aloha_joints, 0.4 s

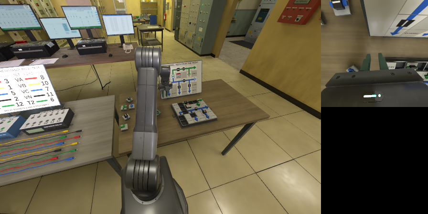R joints 19 53 61 0 66 -24, 627 -271 889, 0 -1 -100, 9 -100 1, 23. Torso joints 422. Base. Head -16 43. Camera -88 -24 1469, 70 -20 -69, -28 -96 0
[0.340, 0.923, 1.057, -0.007, 1.158, -0.427, 0.21, 0.422, 0.000, 0.000, 0.000, -0.283, 0.757]

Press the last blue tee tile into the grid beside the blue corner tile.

[0.155, 0.973, 0.958, -0.009, 1.204, -0.291, 0.21, 0.422, 0.000, 0.000, 0.000, -0.282, 0.756]
